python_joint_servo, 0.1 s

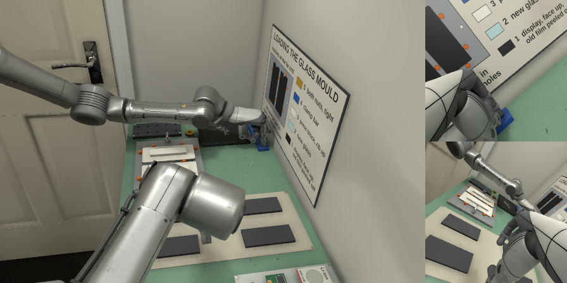R joints 56 49 -58 106 88 -51 -22, 622 -74 94, 2 12 -99, 17 98 12, 24, tips 15 23 122, 17 79 123, 7 47 80, -11 43 71. L joints 37 26 -21 65 28 -30 9, 861 294 9, 44 -9 -89, -87 19 -45, 0, tips 22 -48 87, 19 -52 135, 7 -47 80, -11 -43 72. Torso joints 720. Base. Camera 556 -504 611, 14 80 -58, 99 -16 2
right.servo_j([0.982, 0.861, -1.010, 1.854, 1.532, -0.892, -0.378])
right.gripper.move(0.024)
right.move_thumb(0.015, 0.023, 0.122)
right.move_index(0.017, 0.079, 0.123)
right.move_middle(0.007, 0.047, 0.080)
right.move_ring(-0.011, 0.043, 0.071)
left.servo_j([0.650, 0.446, -0.359, 1.137, 0.482, -0.528, 0.152])
left.gripper.move(0.000)
left.move_thumb(0.022, -0.048, 0.087)
left.move_index(0.019, -0.052, 0.135)
left.move_middle(0.007, -0.047, 0.080)
left.move_ring(-0.011, -0.043, 0.072)
torso.move(0.720)
base.move(0.000, 0.000, 0.000)

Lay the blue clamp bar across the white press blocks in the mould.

right.servo_j([0.983, 0.858, -1.010, 1.847, 1.535, -0.894, -0.383])
right.gripper.move(0.025)
right.move_middle(0.007, 0.047, 0.079)
right.move_ring(-0.011, 0.044, 0.071)
left.servo_j([0.658, 0.439, -0.366, 1.111, 0.491, -0.524, 0.146])
left.move_thumb(0.023, -0.048, 0.087)
left.move_index(0.018, -0.052, 0.135)
